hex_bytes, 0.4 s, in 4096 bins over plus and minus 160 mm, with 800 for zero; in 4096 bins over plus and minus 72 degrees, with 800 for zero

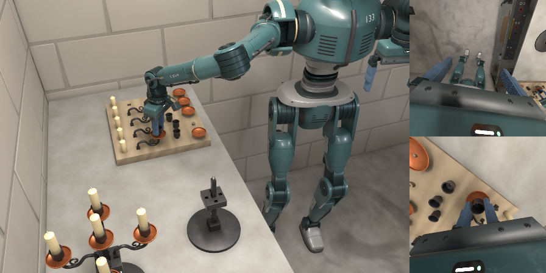R -181 821 1055, -7 100 -3, -39 -5 -92, 27. L 477 523 850, 0 100 0, -99 0 -10, 110. Base. Camera 1780, -1 63 78, 100 2 0

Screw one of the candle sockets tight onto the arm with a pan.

8018008048028045709D8800800800800800800000800800800
